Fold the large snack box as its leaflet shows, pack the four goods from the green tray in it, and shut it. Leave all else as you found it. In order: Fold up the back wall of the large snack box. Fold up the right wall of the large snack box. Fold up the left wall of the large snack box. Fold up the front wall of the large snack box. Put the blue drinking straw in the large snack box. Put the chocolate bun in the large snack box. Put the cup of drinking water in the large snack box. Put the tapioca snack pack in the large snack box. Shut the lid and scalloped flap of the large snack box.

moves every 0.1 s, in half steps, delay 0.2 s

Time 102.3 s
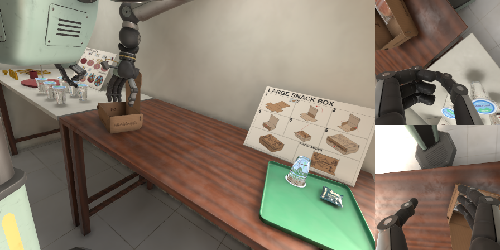C522 R451561430493598480416505554082t500450645i523549647m500549647r477549647e520456423 L369565496530595511405531491000t500500645i523489608m500489608r477489608e296468440

R583528434506466511500
R584528440507464509500
R584528444507464507500e575538411
R587528449508464503500e570546404
R588526453508464501500e558544400
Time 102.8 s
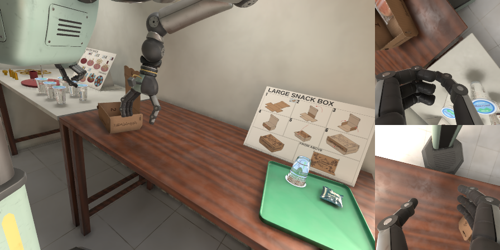C522 R472568412488598482403493525082t500450645i523549647m500549647r477549647e543464400 L369565496530595511405531491000t500500645i523489608m500489608r477489608e296468441

R588526455508462499500e546540400
R589526459507462497500
R589524461507462495500
R588522465507462493500
R586518469506464491500
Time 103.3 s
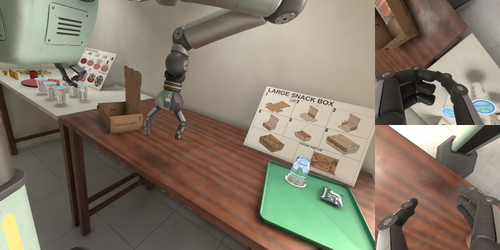C522 R496576400493599485401491490082t500450645i523549647m500549647r477549647e556473372 L369565496529595511405530491000t500500645i523489608m500489608r477489608e296468441

R585518473504464488500
R587516475504464486500
R587514477502464486500
R584512479501464484500
R582510481501466484500
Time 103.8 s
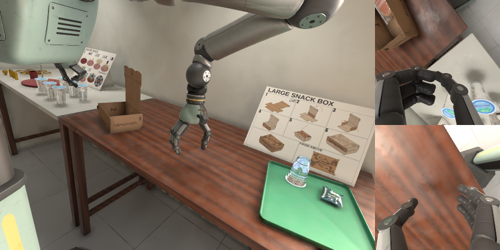C522 R520581393506599489409501458082t500450645i523549647m500549647r477549647e558476351 L369565496529595511405530491000t500500645i523489608m500489608r477489608e296468441

R582508482499466482500
R581506486497466479500
R581504488497468479500
R578502490495470479500
R578498490495470479500
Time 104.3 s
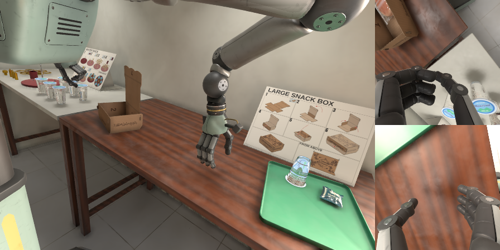C522 R543584388525596492429513431082t500450645i523549647m500549647r477549647e557477339 L369565496529595511405530491000t500500645i523489608m500489608r477489608e296468441

R576496492494470477500
R576494494492472474500
R575492498492472474500
R573488497490474474500
R571486499490476474500
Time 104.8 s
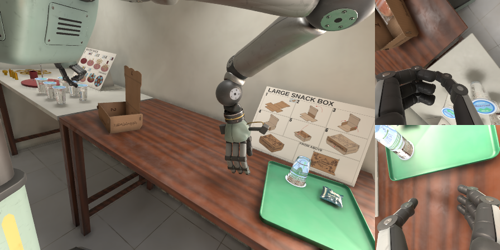C522 R565583386546589495454520414082t500450645i523549647m500549647r477549647e556478333 L369565496529595511405530491000t500500645i523489608m500489608r477489608e296468441

R569484499488476474500
R567480500488476474500
R564476504486476473500
R562474506484478473500
R556472505484478473500
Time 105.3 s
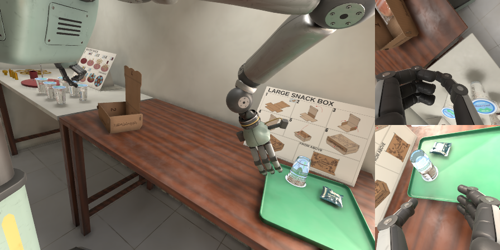C522 R585579387566575499479517404082t500450645i523549647m500549647r477549647e555477330 L369565496529595511405530491000t500500645i523489608m500489608r477489608e296468441

R548472505484478475500
R534480503483480479500
R518488501484484485500
R508492501489490492500
hold
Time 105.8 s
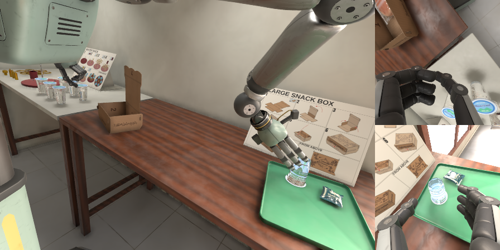C522 R598573388580559502500503400082t500450645i523549647m500549647r477549647e554476328 L369565496529595511405530491000t500500645i523489608m500489608r477489608e296468441

hold
hold
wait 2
R496500497
hold
hold
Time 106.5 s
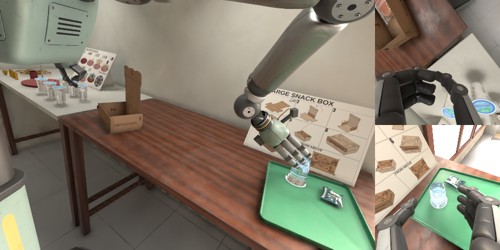C522 R599572389582558503503500400082t500450645i523549647m500549647r477549647e554476328 L369565496529595511405530491000t500500645i523489608m500489608r477489608e296468441

hold
R514522500t500502500
R528546500t500505500i500498500m500498500r500498500
R536558500t500502500i500499500m500499500r500499500
R538558500t500502500
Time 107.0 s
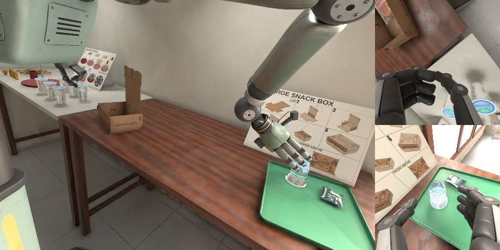C522 R601577389582558502503500400080t500451645i523549647m500549647r477549647e555476332 L369565496529595511405530491000t500500645i523489608m500489608r477489608e296468441

R530546501t500504500i500498500m500498500r500498500
R522532499t500508500i500496500m500496500r500496500
R511516498
Rt500497500i500501500m500501500r500501500
R498498498t500494500i500502500m500502500r500502500
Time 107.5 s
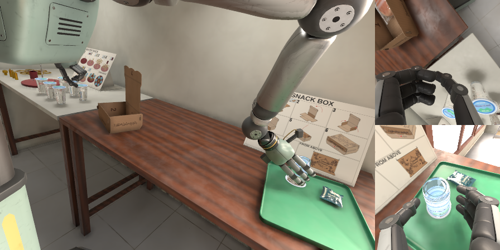C522 R609589389582558502503500400070t500457645i523545647m500545647r477545647e557480341 L369565496529595511405530491000t500500645i523489608m500489608r477489608e296468441

Rr500502500
Rt500502500i500498500m500498500r500498500
Rt500508500i500494500m500494500r500494500
Rt500511500i500491500m500491500r500491500
Rt500511500i500489500m500489500r500489500
Rt500511500i500488500m500488500r500488500
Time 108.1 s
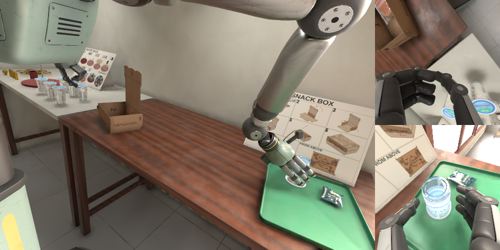C522 R609589389582558502503500400069t500457645i523544647m500544647r477544647e557480341 L369565496529595511405530491000t500500645i523489608m500489608r477489608e296468441

Rt500512500i500488500m500488500r500488500
Rt500511500i500488500m500488500r500488500
Rt500503499i500499499m500499499r500499499
Rt500508498i500500499m500496499r500499499
Rt500514496i500498499m500494498r500497499
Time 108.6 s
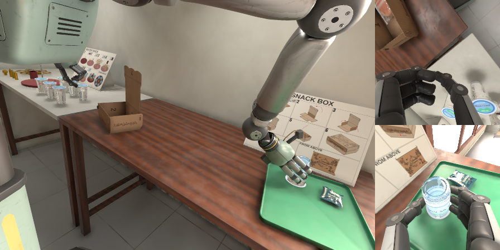C522 R609589389582558502503500400047t500467646i523529647m500532648r477530647e557480341 L369565496529595511405530491000t500500645i523489608m500489608r477489608e296468441

Rt500514496i500496499r500495499
Rt500515496i500493499m500490498r500492499
Rm500489498
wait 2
R498488498
R498476498
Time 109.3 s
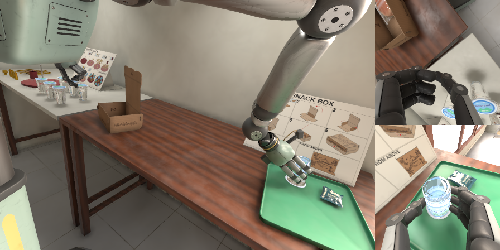C522 R609589389582558502503500400046t500469645i523529646m500532647r477531647e557480341 L369565496529595511405530491000t500500645i523489608m500489608r477489608e296468441

R498462498
R496456499502500500500
R493464503514506504500
R489480506525512508500
R479484515528516513500
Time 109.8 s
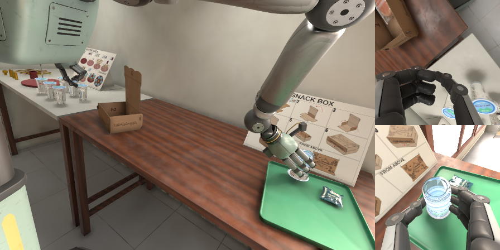C522 R609581389581559503502504400046t500469645i523529646m500532647r477531647e556477333 L369565496529595511405530491000t500500645i523489608m500489608r477489608e296468441

R466482523525518518500
R455478529523520522500e500506498
R446476534521520523500
R436476534518522525500
R428476535516524527500
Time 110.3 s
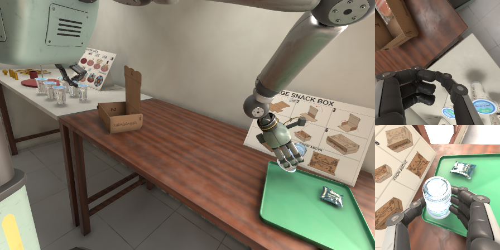C522 R599577396570571506482525405046t500469645i523529646m500532647r477531647e555477331 L369565496529595511405530491000t500500645i523489608m500489608r477489608e296469441

R421478536512524528500
R415478535510524528500
R412478535508524528500
R408480532506524527500
R415484527503524523500t500514497i500492499m500488498
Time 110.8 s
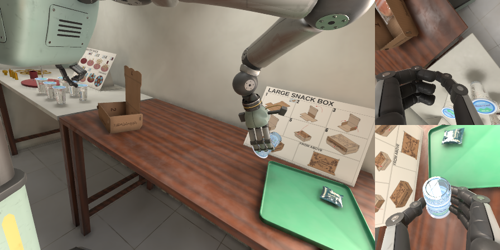C522 R578572406551586502455529415045t500470645i523529646m500532647r477529646e557477341 L369565496529595511405530491000t500500645i523489608m500489608r477489608e296468441

R426486523501520518500t500512497i500490498m500489498r500496499
R428488521503518519500t500510498r500495499e502486551 Le502500500
R419490524503520521500i500495499m500496500r500494499e501470557 Le502500500
R411486526503524521500t500492504i500502502m500503502r500501502e498466564 Le504500503
R435490516500516514500t500490504i500503502r500503502
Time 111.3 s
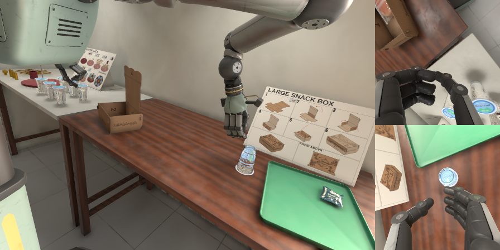C522 R556568413534594497435521427016t500486641i523520645m500520645r477520645e558474355 L369565496529595511405530491000t500500645i523489608m500489608r477489608e296468441

R475496504499506506500
hold
R501498496t500498500i500499500m500499500r500499500
R500498498509528497500t500496500i500503500m500502500r500503500
R498498500521570495500t500493500i500507500m500506500r500506500
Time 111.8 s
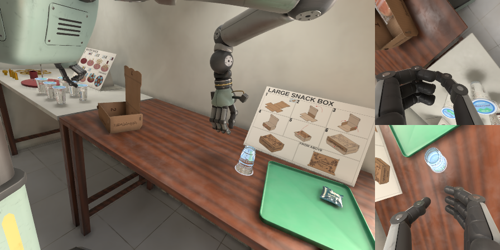C522 R548567415527596495428517432029t500476645i523522647m500523647r477523647e558471360 L369565496529595511405530491000t500500645i523489608m500489608r477489608e296468441

R498498500527598494500t500490500i500510500m500510500r500510500
R498498498529606494500t500488500i500512500m500512500r500511500e499496506
R500500498531608495500t500488500i500512500m500512500r500512500
R500500498532606493500t500487500i500512500m500512500r500512500
R499498496530606493500t500487500i500512500m500512500r500512500e499498506 Le506502503
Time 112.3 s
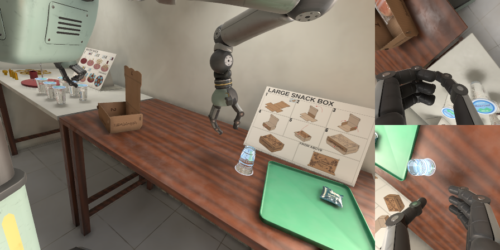C522 R548567416528596495405528513052t500465645i523534647m500534647r477534647e558471360 L369565496529595511405530491000t500500645i523489608m500489608r477489608e296468441

R498498498531606495500t500488500i500511500m500511500r500511500
R498498500531608495500
R498498498529606494500e499496508 Le504500503
R500498498530606493500
R500498498532608493500
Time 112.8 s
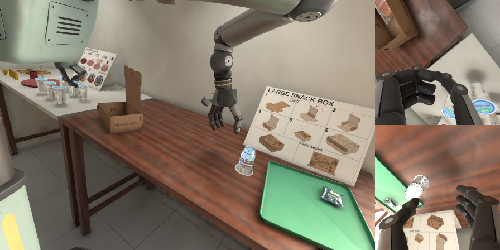C522 R548567415528596494463516591079t500451645i523548647m500548647r477548647e558471360 L369565496529595511405530491000t500500645i523489608m500489608r477489608e296468441

R505498497524580502500
R515496494516540515500i500501500
R530496491512514524500
R544496491511506530500
R548496491511504534500
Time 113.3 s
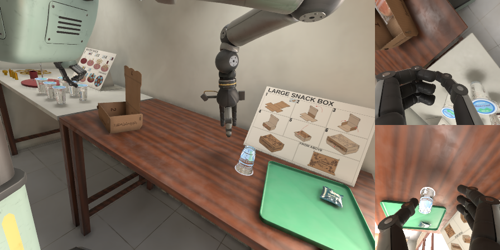C522 R551567415518598498521499598080t500450645i523549647m500548647r477548647e558473351 L369565496529595511405530491000t500500645i523489608m500489608r477489608e296468441

R550496494511502536500
R548496493509504536500
R546494493507504533500
R542494488509506534500
R539496486509506536500
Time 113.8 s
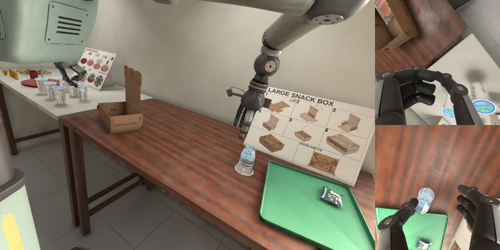C522 R564567413485599506525498597080t500450645i523549647m500548647r477548647e557474341 L369565496529595511405530491000t500500645i523489608m500489608r477489608e296468441

R537496482507506533500
R534496479507508533500
R529498472509510534500
R526502464511512532500
R522510453514514528500
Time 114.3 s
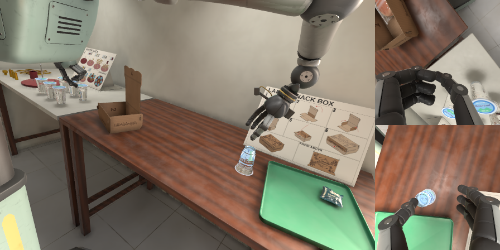C522 R573566408455588516532500595080t500450645i523549647m500548647r477548647e558475347 L369565496529595511405530491000t500500645i523489608m500489608r477489608e296468441

R517518442516516529500
R511524441516514529500
R510528451515512531500e499530544
R505524466513508530500
R501512482510506528500
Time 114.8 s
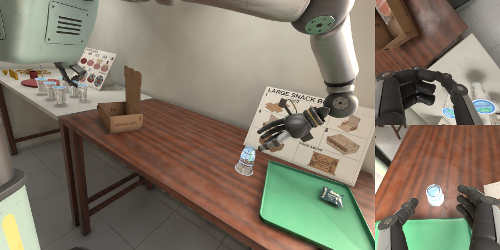C522 R578571395436569534545498589081t500450645i523549647m500548647r477548647e558480353 L369565495529595511405530491000t500500645i523489608m500489608r477489608e296468441

R495504491505502519500
R495500495503500509500
hold
R496496499500502500500
hold
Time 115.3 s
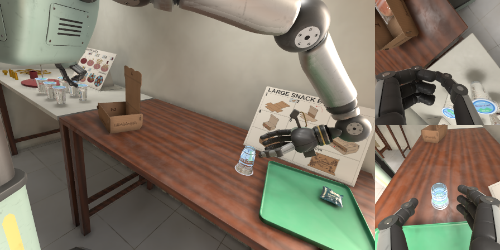C522 R578573393427557538547500588081t500450645i523549647m500548647r477548647e557486359 L369565496529595511405530491000t500500645i523489608m500489608r477489608e296468441

hold
R491512505t500501500
R478536513t500505500i500498500m500498500r500498500
R469552517t500501500i500499500m500499500r500499500
R465558519t500502500
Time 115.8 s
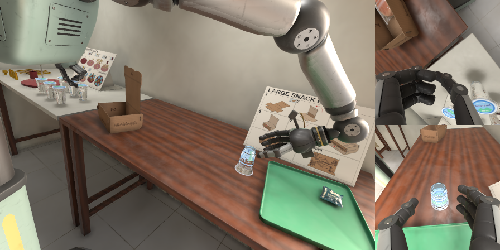C522 R576577394428557539547500588080t500451645i523549647m500548647r477548647e557488359 L369565496529595511405530491000t500500645i523489608m500489608r477489608e296468441

R467552517t500504500i500498500m500498500r500498500
R472542514t500507500i500496500m500496500r500496500
R480526509t500499500i500499500m500499500r500500499
R489510502m500501500r500501500
hold
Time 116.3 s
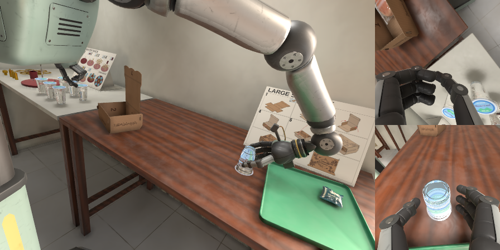C522 R569589399428557538547500588071t500456645i523546647m500545647r477545647e554497360 L369565496529595511405530491000t500500645i523489608m500489608r477489608e296468441

Rr500501500
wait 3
R498496500
R498496502
hold
hold
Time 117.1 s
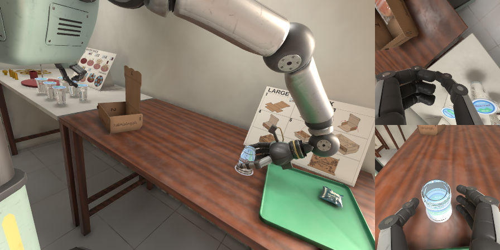C522 R569590399428557538547500588077t500452645i523546647m500547647r477547647e554497360 L369565496529595511405530491000t500500645i523489608m500489608r477489608e296468441

hold
Rt500503500i500497500m500497500r500496500
Rt500507500i500493500m500493500r500493500
Rt500510500i500490500m500490500r500489500
Rt500510500i500488500m500488500r500488500
Rt500511500i500488500m500488500r500488500
Rt500511500i500488500m500488500r500488500
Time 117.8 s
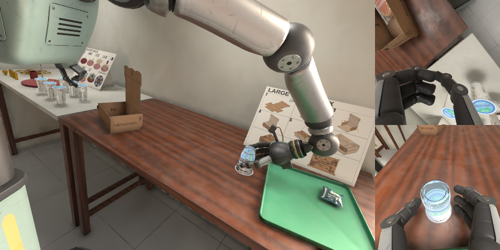C522 R569590399428557538547500588061t500460645i523538647m500538647r477538647e554497360 L369565496529595511405530491000t500500645i523489608m500489608r477489608e296468441

Rt500512500i500489500m500488500r500489500
Rt500500499i500494500m500494500r500501500
Rt500502499i500499499m500499499r500499499
Rt500508498i500499499m500496499r500496499
Rt500515497i500496499m500494498r500493499
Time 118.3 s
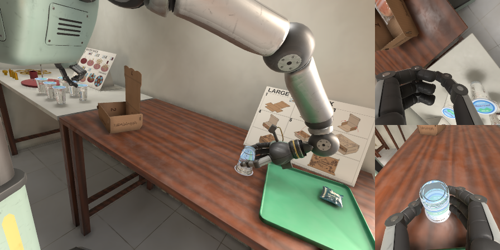C522 R569590399428558538547500588048t500464645i523525647m500530647r477531647e554497360 L369565496529595511405530491000t500500645i523489608m500489608r477489608e296468441

Rt500518496i500494499m500492498r500491499
Rm500491498r500491498
Rm500490498r500490498
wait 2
R496488497
R496476497
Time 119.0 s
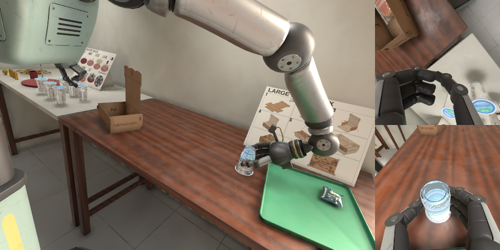C522 R569590399428558538547500588045t500467645i523523646m500530647r477531647e554497360 L369565496529595511405530491000t500500645i523489608m500489608r477489608e296468441

R498464498
R498458498
R496468497
hold
R498496500
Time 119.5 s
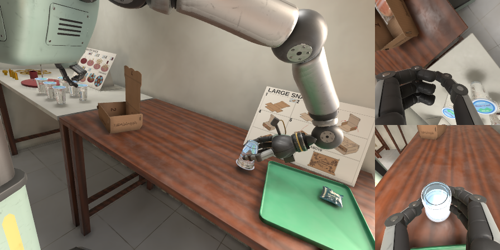C522 R568582399428558538547500588045t500467645i523523646m500530647r477531647e556491356 L369565496529595511405530491000t500500645i523489608m500489608r477489608e296468441

hold
hold
R481460505496494499500
R459424514492488499500
R430422521488480496500
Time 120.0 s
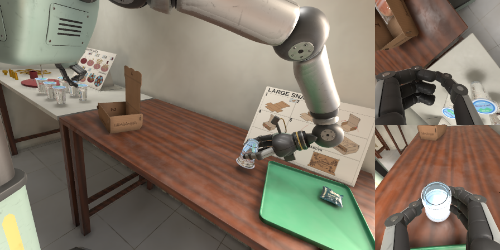C522 R567580400427558536546501589045t500467645i523523646m500530647r477531647e557488356 L369565496529595511405530491000t500500645i523489608m500489608r477489608e296468441

R405444524487472492500
R394458528487468490500
R392470532490468488500
R390478531496468487500
R388480529500468488500
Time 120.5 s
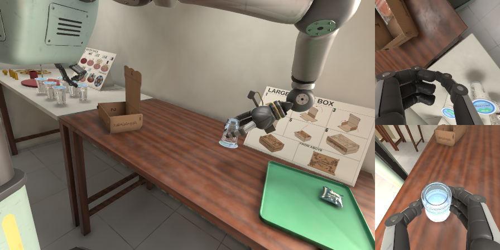C522 R544566406426566511523509597045t500467645i523523646m500530647r477531647e558478347 L369565496529595511405530491000t500500645i523489608m500489608r477489608e296468441

R388482529502468488500
R388486531504470486500
R388488531508470487500e502496539
R390488529510470487500
R392488532514472486500
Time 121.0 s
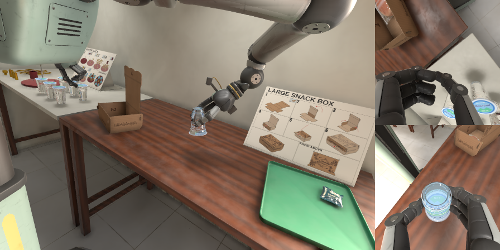C522 R514563414435576493495505600045t500467645i523523646m500530647r477531647e558477352 L369565496529595511405530491000t500500645i523489608m500489608r477489608e296468441

R390492531516472486500
R389490533518474487500
R389492533521474485500e489502585
R391492536525476486500e483500593
R397492536525478484500e475502597
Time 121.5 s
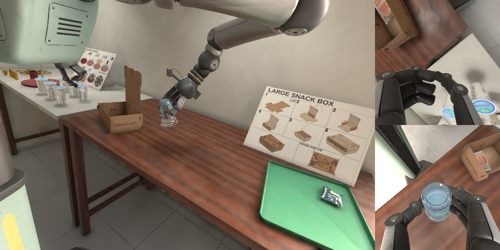C522 R485561424449585489469493595045t500467645i523523646m500530647r477531647e556478369 L369565496529595511405530491000t500500645i523489608m500489608r477489608e296468441

R399494537527478484500e465502604
R403496537527480482500
R409496540527484480500
R413498541529486480500
R419498542530488478500
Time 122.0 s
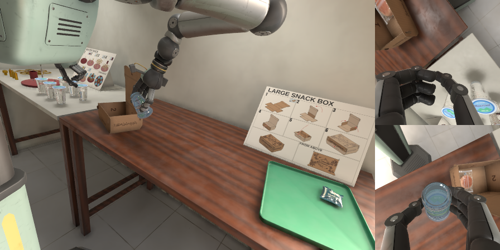C522 R459561436466594503449479583045t500467645i523523646m500530647r477531647e546478398 L369565496529595511405530491000t500500645i523489608m500489608r477489608e296468441

R422500544530490476500t500514497m500489497e402488610
R428502547528494474500e390484606
R434504548528498474500e379470598
R442506550526500474500e365450586
R449504553527502472500e353432570
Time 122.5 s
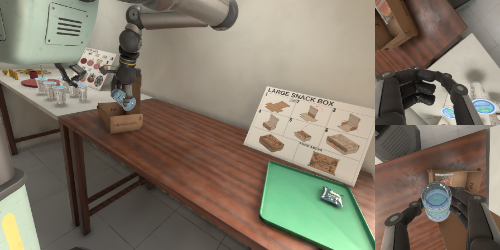C522 R439562449486596526437471572045t500467645i523523646m500530647r477531647e519475426 L369565496529595511405530491000t500500645i523489608m500489608r477489608e296468441

R459508554525506472500e342438554
R467510558523508471500e339444535
R478512563521510469500e351462519
R488514563519510469500e367498509
R494512550513504470500e400514503
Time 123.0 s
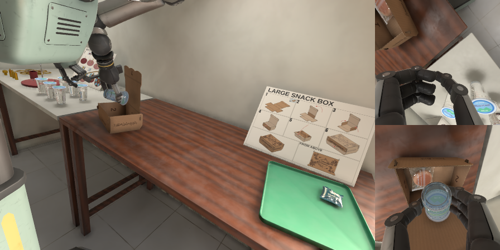C522 R429565467514588546433474570045t500467645i523523646m500530647r477531647e478460439 L368565496529595511405531491000t500500645i523489608m500489608r477489608e296468441

R501510533506500475500
R504506515501500484500
hold
hold
hold
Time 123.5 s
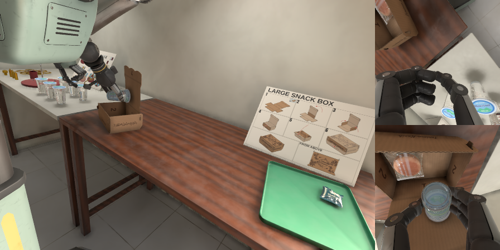C522 R429567476531581550431483570045t500467645i523523646m500530647r477531647e461463439 L369565496529595511405531491000t500500645i523489608m500489608r477489608e296468441

hold
hold
R503498496
hold
R503498494
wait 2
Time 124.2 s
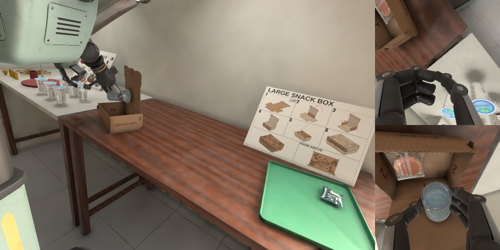C522 R429567475531581550431483570045t500467645i523523646m500530647r477531647e461463439 L369565496529595511405531491000t500500645i523489608m500489608r477489608e296468441

hold
R502522500
R501548504
R501560504
R499560504
R499558504e498558500
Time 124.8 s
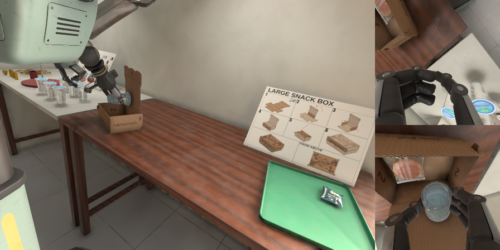C522 R429574476531581550431483570045t500467645i523523646m500530647r477531647e460469439 L368565496529595511405531491000t500500645i523489608m500489608r477489608e296468441

R499552504e502560498
R502542502502500500500
R502530500e501538496
R500514498e506520499
Ri500496498e502512498
